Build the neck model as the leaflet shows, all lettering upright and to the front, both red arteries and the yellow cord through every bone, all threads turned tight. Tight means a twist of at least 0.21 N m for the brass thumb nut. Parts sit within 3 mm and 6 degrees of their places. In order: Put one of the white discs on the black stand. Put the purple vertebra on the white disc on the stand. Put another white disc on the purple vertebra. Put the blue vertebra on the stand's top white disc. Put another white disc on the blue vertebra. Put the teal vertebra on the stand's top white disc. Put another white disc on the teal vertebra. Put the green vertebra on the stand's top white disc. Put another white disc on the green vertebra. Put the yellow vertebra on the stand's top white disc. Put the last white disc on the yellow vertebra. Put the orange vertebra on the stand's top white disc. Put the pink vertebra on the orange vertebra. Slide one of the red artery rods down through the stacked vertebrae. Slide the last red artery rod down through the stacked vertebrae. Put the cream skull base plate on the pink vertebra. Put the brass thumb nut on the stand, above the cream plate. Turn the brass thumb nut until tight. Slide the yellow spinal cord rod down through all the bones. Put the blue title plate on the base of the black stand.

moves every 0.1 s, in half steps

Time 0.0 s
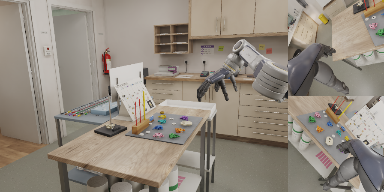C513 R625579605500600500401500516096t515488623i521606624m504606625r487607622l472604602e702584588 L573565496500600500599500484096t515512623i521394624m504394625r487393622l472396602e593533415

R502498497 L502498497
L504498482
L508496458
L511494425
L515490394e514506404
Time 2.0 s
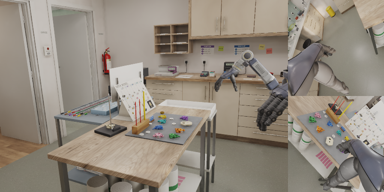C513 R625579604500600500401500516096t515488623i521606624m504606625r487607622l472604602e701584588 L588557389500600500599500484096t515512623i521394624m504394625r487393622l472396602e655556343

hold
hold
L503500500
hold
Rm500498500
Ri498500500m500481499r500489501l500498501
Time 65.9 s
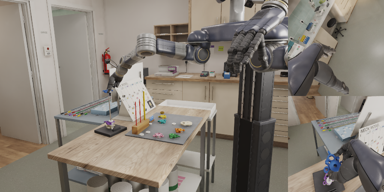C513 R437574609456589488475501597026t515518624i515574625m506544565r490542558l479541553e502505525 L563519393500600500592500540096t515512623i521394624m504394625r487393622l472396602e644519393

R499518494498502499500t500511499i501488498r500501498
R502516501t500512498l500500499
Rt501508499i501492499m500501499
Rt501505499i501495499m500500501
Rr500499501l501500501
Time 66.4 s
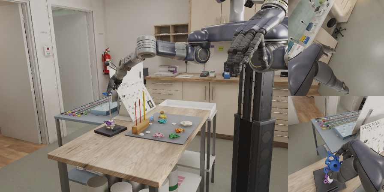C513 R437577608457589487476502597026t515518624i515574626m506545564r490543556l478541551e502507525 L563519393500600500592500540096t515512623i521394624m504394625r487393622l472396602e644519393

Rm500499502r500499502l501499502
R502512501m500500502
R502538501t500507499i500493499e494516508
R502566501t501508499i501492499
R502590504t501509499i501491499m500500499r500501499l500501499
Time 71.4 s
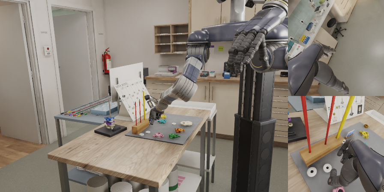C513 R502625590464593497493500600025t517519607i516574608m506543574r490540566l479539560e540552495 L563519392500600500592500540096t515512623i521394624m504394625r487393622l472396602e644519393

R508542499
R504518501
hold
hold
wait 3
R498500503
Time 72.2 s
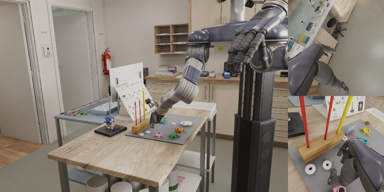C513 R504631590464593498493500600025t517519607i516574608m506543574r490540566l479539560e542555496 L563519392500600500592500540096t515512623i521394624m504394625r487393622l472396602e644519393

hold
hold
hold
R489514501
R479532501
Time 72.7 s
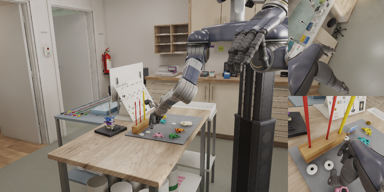C513 R502632590464593497493500600025t517519607i516574608m506543574r490540566l479539560e541555496 L563519392500600500592500540096t515512623i521394624m504394625r487393622l472396602e644519393

R476544501
R480544502
R490534503
R499520502
R502510501
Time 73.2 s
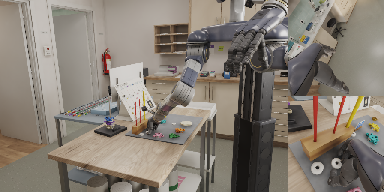C513 R498642590464593498493500600025t517519607i516574608m506543574r490540566l479539560e539559500 L563519393500600500592500540096t515512623i521394624m504394625r487393622l472396602e644519393

hold
hold
hold
Rt500504500i500496500
Rt501511500i502488500
hold
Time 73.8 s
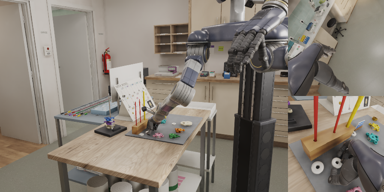C513 R498642589464593497493500600016t517525607i517567608m506543574r490540566l479539560e539559500 L563519392500600500592500540096t515512623i521394624m504394625r487393622l472396602e644519393

Ri501495500
Rt499500500
Rt499498499i500497498m500500499r500500499l500500499
Rt499500498i500494497m500500497r500500497l500500497
Rt500502498i501494497
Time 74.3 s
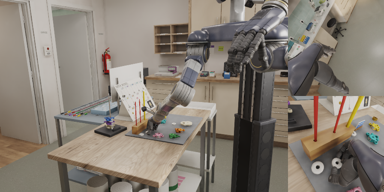C513 R498642590464593497493500600014t517525606i518564607m506543572r490540564l479539558e539559500 L563519393500600500592500540096t515512623i521394624m504394625r487393622l472396602e644519392

Rt500506498i501493498m500500497r500500497l501500497
Rm500500497r500500497l501501498
Rt500503499i501495498m500500497l501501498
Rt499501499i501496498m500500497r500500497l500500498
Rm500500497r500501498l500500498
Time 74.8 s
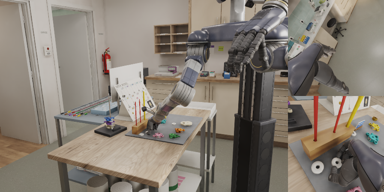C513 R498642589464593498493500600013t518526607i518565608m506543568r490540560l479540555e539559500 L563519392500600500592500540096t515512623i521394624m504394625r487393622l472396602e644519393

Rm500501498
R500496503i500496499
R502476501
R502448501
R502416501
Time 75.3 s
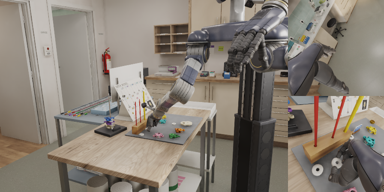C513 R498634589464593498493500600014t517526606i517565608m506544566r491541559l479540553e538556498 L563519393500600500592500540096t515512623i521394624m504394625r487393622l472396602e644519393

R500390503
R500376503i501495498m500500501l500500501
R500372503t500502499r499501500l500501500
R500370503t500503499i501494498m500500499r499501499l500501499
R499370504i501494497m500500497r499501498
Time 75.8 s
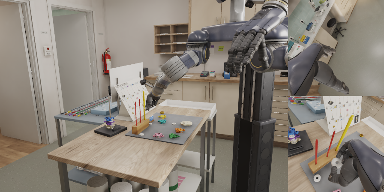C513 R498603589464593498493500600014t518526607i518565608m506544567r490542559l478541553e530531493 L563519392500600500592500540096t515512623i521394624m504394625r487393622l472396602e644519393

R489374507t499504498i501493497r500501498l500501498
R479382511i501492497r500501498e485340526
R449400523m500501499e484348546
R415420537e477412545
R390448546i501493496e460490537
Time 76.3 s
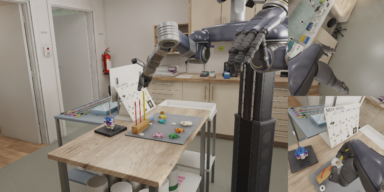C513 R484572595464593497493500600014t517527607i517565609m506545563r490543556l478542551e524495501 L563519393500600500592500540096t515512623i521394624m504394625r487393622l472396602e644519393

R379478547t499502499i501493497
R376496547t499501499i501494497
R378502549m500499501r500500501
R383510548l501499501e443550557
R393520543t500503498i501494497
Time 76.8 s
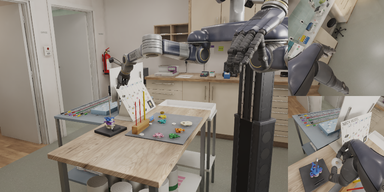C513 R453571606465594498493500600014t517526607i517565608m506545564r490543557l478542552e508506514 L563519393500600500592500540096t515512623i521394624m504394625r487393622l472396602e644519393

R425532530i501493497m500500499r500500499l501500500
R460538515t500504498l500501499
R483526505i501492497
Rt499503498i501493497
Rt499501499i501495498
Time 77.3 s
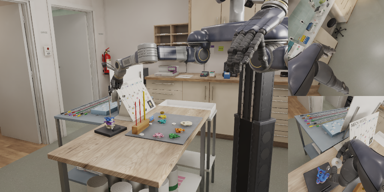C513 R441578610464593498493500600013t518526607i517565608m506544563r490543556l478542551e503514521 L563519393500600500592500540096t515512623i521394624m504394625r487393622l472396602e644519393

Rt499500499m500500501r500500501l500499501
Rm500500502r500499502l501499502
Rm500500503
R497500498i501496498r500499502
R486500486
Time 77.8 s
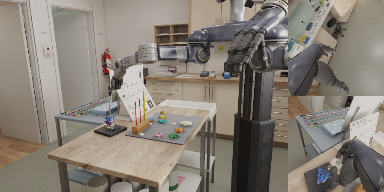C513 R441578610464593498493500600014t517525607i518564608m506544566r490542558l479541553e503515520 L563519393500600500592500540096t515512623i521394624m504394625r487393622l472396602e644519393

R480504480e503512492
R484510485
R492516494
R498518499
R502514501
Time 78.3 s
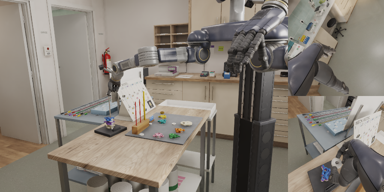C513 R437581606464593498493500600014t517525607i518564608m506544566r490541559l479541553e503518519 L563519393500600500592500540096t515512623i521394624m504394625r487393622l472396602e645519393

hold
hold
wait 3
R503498502
hold
hold
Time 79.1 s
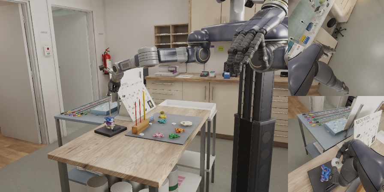C513 R437582606464593498493500600014t517525607i518564608m506544566r490541559l479541553e503518519 L563519393500600500592500540096t515512623i521394624m504394625r487393622l472396602e645519393

hold
R503522502
R503546502
R502570501e498536506
R502588501m500500501l500499501e497550513
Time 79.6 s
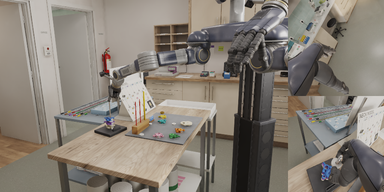C513 R437594606464593498493500600014t517525607i518564608m506544566r490541559l479541553e503523520 L563519393500600500592500540096t515512623i521394624m504394625r487393622l472396602e644519393

R503596502e502562514
R504594501t499502499e503562515
R504588501t500503499i501495498m500500499r500501499l500501499e505560517
R502572501m500500498r500501498e506552515
R503550502t500504498i501494497m500500497l500501498e506538512
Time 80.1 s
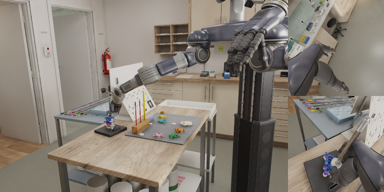C513 R438617607464593497493500600013t518526607i518565608m506545565r490542558l478541553e503539525 L563519393500600500592500540096t515512623i521394624m504394625r487393622l472396602e645519393

R504530501t499503498r500501498e505524507
R503512500t499500499i500496498
R502504501m500500501r500500501l501500501
Rm500500502
Rt499501499
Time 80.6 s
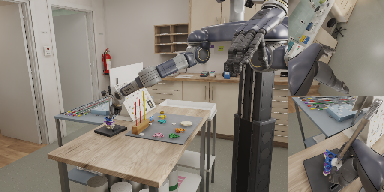C513 R438620606464593498493500600014t518525606i518565608m506544565r490542558l479541553e504542526 L563519393500600500592500540096t515512623i521394624m504394625r487393622l472396602e645519393

Ri500497499
Rt500501500i500499500m500500499
Rt500499500i500501500r500500499
Rt500497500i500502500
Rt500496501i500503500
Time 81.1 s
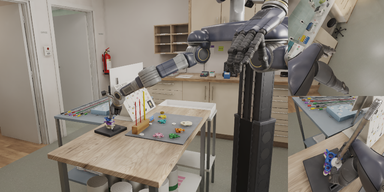C513 R438620606464593497493500600017t518524606i517566608m506544565r490542558l479541553e504542526 L563519393500600500592500540096t515512623i521394624m504394625r487393622l472396602e645519393

Rt500497500i500503500
Rt499500500i500504500m500500502r500500502l500499501
Rm500499505r500498503l500499504
R502498501m500500506r500497504l500499504
Rm500500506r500498504l500499504
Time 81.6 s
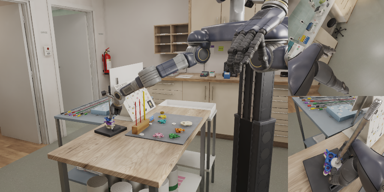C513 R438620606464593498493500600019t517523607i517571608m506544570r490540561l478540557e504542526 L563519393500600500592500540096t515512623i521394624m504394625r487393622l472396602e644519393

R503496502m500500505r500499503
R509486502l500499502
R519474502r500500502
R535468504
R546468506e495452483
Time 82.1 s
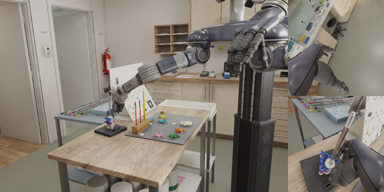C513 R443614607464593498493500600019t517523607i517571608m506544574r490539565l478539559e504537523 L563519393500600500592500540096t515512623i521394624m504394625r487393622l472396602e644519393

R542474505r500501501l501500501e495458491
R530482504e499472492
R518492504e500490497
Re499500502
hold
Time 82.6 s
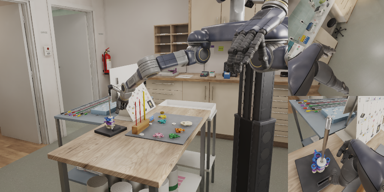C513 R448611607464593497493500600019t517523607i517571608m506544574r491540566l479539560e503530521 L563519393500600500592500540096t515512623i521394624m504394625r487393622l472396602e644519393

hold
Ri499500500
Rt501498503i499503505
Rt501490513i497514514
Rt502478517i498527516
Rt498471513i499529509
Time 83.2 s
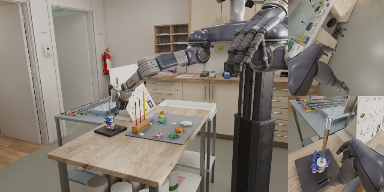C513 R448611607464593497493500600037t518513619i514586623m506544574r491540566l479539560e503530521 L563519393500600500592500540096t515512623i521394624m504394625r487393622l472396602e644519393

Rt499476504
Rt498487500i501507499
Rt499494499
hold
R503496500t499505501i500496501
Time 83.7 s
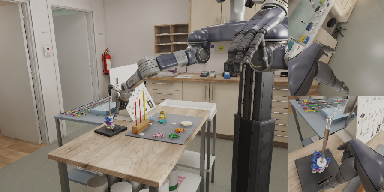C513 R448611607464593497493500600071t516489623i515605624m506544574r491540566l479539560e503530521 L563519393500600500592500540096t515512623i521394624m504394625r487393622l472396602e644519393

R513476493t499514501i500488501
R522452485t500515501i500488501
R535424472t500512500i500491500e519442459
R547402463t500502500i500495500e531422448 Le500500497
R555392459t500505500i500495500m500500499l500500499e543418445
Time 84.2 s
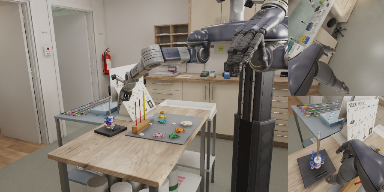C513 R457592600464593498493500600047t515504625i515589626m506544574r491540566l479539560e508518512 L563519393500600500592500540096t515512623i521394624m504394625r487393622l472396602e644519393

R559390460i500499500m500500501e555422444
R570396466500506500500i500497500e563432445
R583404476499512502500m500500501
R603426492499518502500t500505500i500493500m500500498r500500499l500500499
R618450509500524503500t500499500i500501500m500500499r499500500l500500501e557472466
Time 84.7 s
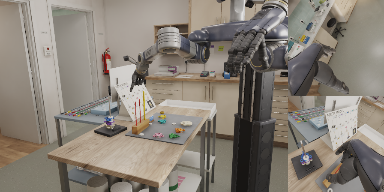C513 R480568593462593502503500600038t515510625i515583626m506544574r490540565l479539559e525500498 L563519392500600500592500540096t515512623i521394624m504394625r487393622l472396602e644519393

R625474522501532506500t500505500i500497500l500501500e543484478
R628496532501536506500t500498500i500502500m500500501r500500501l500500501e524498486
R621520540501544506500e498518496
R611542547501550506500e471538505
R590568553503556505500e447564519
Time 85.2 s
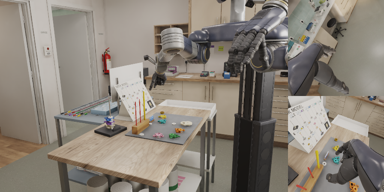C513 R512572603461590518543500591040t515509625i515585626m506544574r490540566l479539560e528501495 L563519392500600500592500540096t515512623i521394624m504394625r487393622l472396602e644519392

R569592554505562507500e436586533
R545608553505562507500
R528618552505560507500
R520620552506562505500
R519618550506562505500e485634552
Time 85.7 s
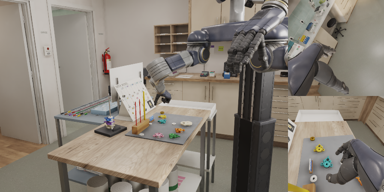C513 R522603618474586543585500552041t515509625i515585626m506544574r490540566l479539560e514532506 L563519393500600500592500540096t515512623i521394624m504394625r487393622l472396602e644519392

R518614548509560505500e490618564
R517608546508556503500e491600572
R512584537506542502500e495570565
R509556525503528502500e496542548
R504528511502514501500e496518525
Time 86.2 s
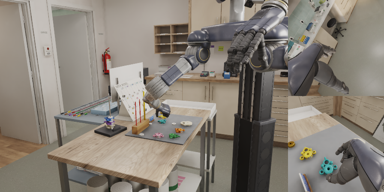C513 R526626628492583555599499515041t515509625i515585626m506544574r490540566l479539560e512556523 L563519393500600500592500540096t515512623i521394624m504394625r487393622l472396602e644519393

Re499504507
hold
hold
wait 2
R500502503
hold
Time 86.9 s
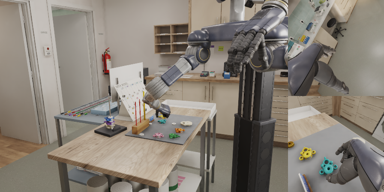C513 R526626628492583556599499514041t515509625i515585626m506544574r490540566l479539560e512557524 L563519393500600500592500540096t515512623i521394624m504394625r487393622l472396602e644519393

hold
hold
R500512513500502500500
R498526522
R497536526
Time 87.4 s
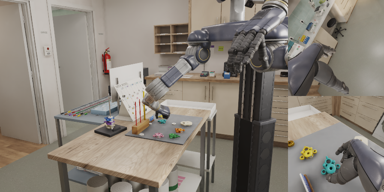C513 R525630630493583556599499513041t515509625i515585626m506544574r490540566l479539560e512559526 L563519393500600500592500540096t515512623i521394624m504394625r487393622l472396602e644519393

R499540524499500502500
R499538517
R499530507e503514512
R502516501e499504504
hold
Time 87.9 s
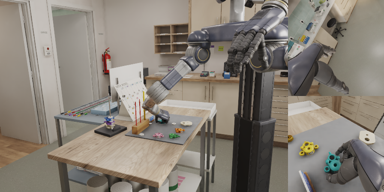C513 R525637633493583555599500513041t515509625i515585626m506544574r490540566l479539560e513564532 L563519393500600500592500540096t515512623i521394624m504394625r487393622l472396602e644519392

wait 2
Rt500504500i500498500
Rt500512500i500490500
hold
Rt500510500i500489500
Rt500509500
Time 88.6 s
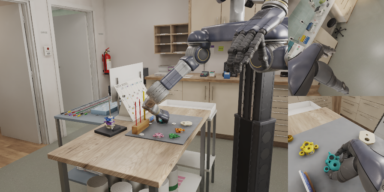C513 R525637633492583555599500514026t515519625i515576626m506544574r490540566l479539560e513564532 L563519393500600500592500540096t515512623i521394624m504394625r487393622l472396602e644519392

Rt500500499i500496499
Rt501504499i501492498m500500498r500500498l500500498
Rt500507498i501489498m500500497r500500497l501500497
R502496501t501510498m500500497
R502476501t501511498i501490498m500500497r500500497l501501497
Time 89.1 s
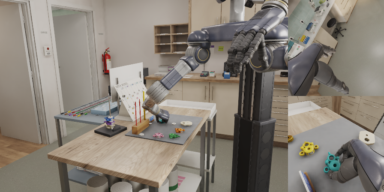C513 R525637633492583555599500514025t515519624i515574625m506544572r490540564l479539557e513563531 L563519393500600500592500540096t515512623i521394624m504394625r487393622l472396602e644519392

R499448502500496500500m500500497r500500497
R493418499500480500500t501506499i501493499m500500497l500500498e486454463
R486398499500462500500t500505499i500495499m500500497r500500497l500500498e484434449
R480396497499452502500t501507499i501494499m500500497l500500498e482424452
R480402497499448502500t501508499i501493499m500500497r500501497l500501498e476412466
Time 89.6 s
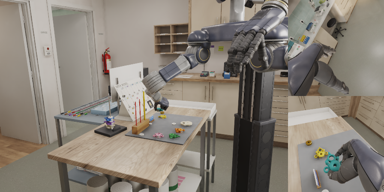C513 R520612632476583550591501542025t515518624i515574625m506544566r491540559l479540553e509549522 L563519393500600500592500540096t515512623i521394624m504394625r487393622l472396602e644519393

R481412498500450500500t500510499i501491499m500500497l500501498e471400482
R487424500501458498500i501490498e481420492
R490434503501464498500t501512498i501488498m500501498r499501498l500501499e504476482
R489436504501464498500l500501499e528538471
R479422501500454500500r499501499e537570476
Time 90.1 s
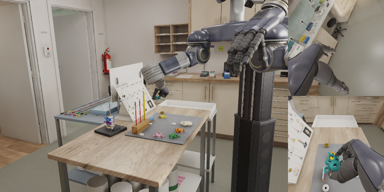C513 R516594632461583540571500570025t515519624i515574625m506545563r490542556l478541551e507537517 L563519393500600500592500540096t515512623i521394624m504394625r487393622l472396602e644519393

R466400498500440500500
R445396495500432500500
R425406492500430500500
R403430490500434500500
R386456486499442502500
